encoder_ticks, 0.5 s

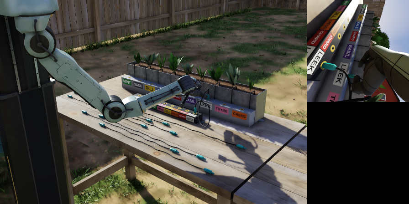R joints -60 33 74 54 -64 -121, 313 734 113, 26 80 -54, -93 36 9, 18, tips 21 30 129, 23 81 131, 8 53 83, -14 48 75. Torso joints 640. Base. Camera 1254 -639 760, -63 67 -38, 74 68 -3
1361,2428,2891,2661,1315,669,18,21,30,129,23,81,131,8,53,83,-14,48,75,640,0,0,2048

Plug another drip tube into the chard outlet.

1349,2417,3055,2453,1247,1145,29,22,23,128,22,89,130,8,52,89,-14,48,80,640,0,0,2048
